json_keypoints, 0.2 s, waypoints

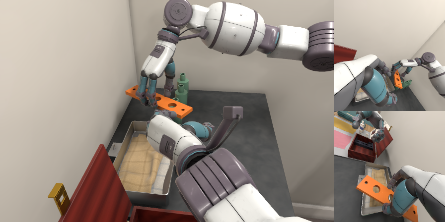R 847 -193 170, 1 0 -100, 39 92 0, 48, tips 21 23 153, 30 90 155, 6 91 155. L 706 20 254, -9 -91 -41, -99 11 0, 61, tips 21 -17 153, 30 -99 155, 6 -99 155. Base. Camera 590 493 622, 27 -78 -57, -95 -30 -3
{"right": {"points": [846.6, -193.1, 290.4, 834.1, -224.5, 170.4, 860.6, -162.3, 170.4], "thumb": [21.3, 22.5, 153.1], "index": [30.1, 90.3, 154.7], "middle": [5.8, 90.9, 154.7]}, "left": {"points": [717.0, 128.7, 303.8, 665.3, 24.4, 254.0, 746.0, 15.9, 254.2], "thumb": [21.0, -17.4, 153.3], "index": [30.1, -98.8, 154.7], "middle": [5.7, -99.2, 154.6]}, "base": [0.0, 0.0, 0.000]}

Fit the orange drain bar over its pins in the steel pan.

{"right": {"points": [837.4, -148.4, 288.3, 830.9, -173.3, 168.2, 843.2, -122.0, 168.5], "thumb": [23.6, 50.5, 146.9], "index": [29.2, 71.9, 150.7], "middle": [6.0, 81.6, 152.3]}, "left": {"points": [717.0, 129.0, 303.7, 665.2, 24.6, 253.9, 746.2, 16.1, 254.1], "thumb": [21.1, -17.1, 153.3], "index": [30.1, -99.1, 154.7]}}
